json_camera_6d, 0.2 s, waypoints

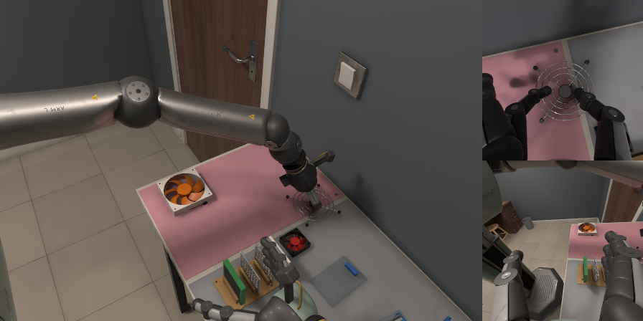R -5 192 603, -65 -28 71, 75 -42 52, 126, tips 0 -75 145, 23 74 147, 0 74 147, -23 74 147. L 200 95 1022, 42 54 73, 24 71 -67, 35, tips 0 27 145, 23 -102 130, 0 -26 147, -23 -103 129. Camera 846, 2 -69 -72
{"right": {"position": [-0.005, 0.192, 0.603], "rotation": [-0.151, -0.864, -0.480, 0.747, -0.418, 0.517], "gripper": 0.126, "thumb": [0.000, -0.075, 0.145], "index": [0.023, 0.074, 0.147], "middle": [0.000, 0.074, 0.147], "ring": [-0.023, 0.074, 0.147]}, "left": {"position": [0.200, 0.095, 1.022], "rotation": [0.876, -0.452, -0.168, 0.236, 0.707, -0.667], "gripper": 0.035, "thumb": [0.000, 0.027, 0.145], "index": [0.023, -0.102, 0.130], "middle": [0.000, -0.026, 0.147], "ring": [-0.023, -0.103, 0.129]}}

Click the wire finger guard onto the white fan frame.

{"right": {"position": [-0.005, 0.192, 0.603], "rotation": [-0.152, -0.865, -0.479, 0.747, -0.418, 0.517], "gripper": 0.126, "thumb": [0.000, -0.075, 0.145], "index": [0.023, 0.074, 0.147], "middle": [0.000, 0.074, 0.147], "ring": [-0.023, 0.074, 0.147]}, "left": {"position": [0.199, 0.102, 1.027], "rotation": [0.876, -0.451, -0.168, 0.236, 0.707, -0.667], "gripper": 0.036, "thumb": [0.000, 0.028, 0.145], "index": [0.023, -0.102, 0.129], "middle": [0.000, -0.026, 0.147], "ring": [-0.023, -0.103, 0.129]}}
